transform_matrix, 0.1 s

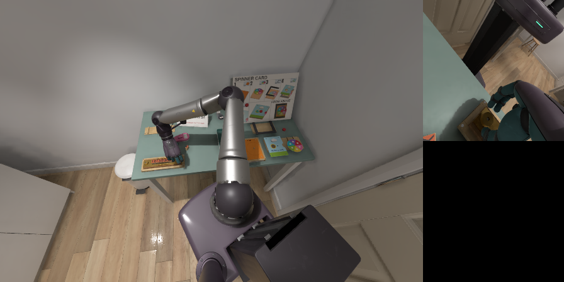R 426 64 57, 1 1 -100, -99 11 -1, 34, tips 15 22 124, 24 71 125, 7 71 125, -10 40 66, -21 39 60. Base. Head -32 56. Camera 3 115 790, 47 -30 -83, -53 -85 0
matrix: -0.114 -0.993 0.010 0.426 -0.993 0.114 0.007 0.064 -0.008 -0.009 -1.000 0.057; gripper: 0.034; thumb: 0.015 0.022 0.124; index: 0.024 0.071 0.125; middle: 0.007 0.071 0.125; ring: -0.010 0.040 0.066; little: -0.021 0.039 0.060
base: 0.000 0.000 0.000
head: -0.563 0.976

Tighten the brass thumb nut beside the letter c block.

matrix: 0.507 -0.862 0.001 0.426 -0.862 -0.507 0.002 0.065 -0.002 -0.002 -1.000 0.056; little: -0.021 0.039 0.059
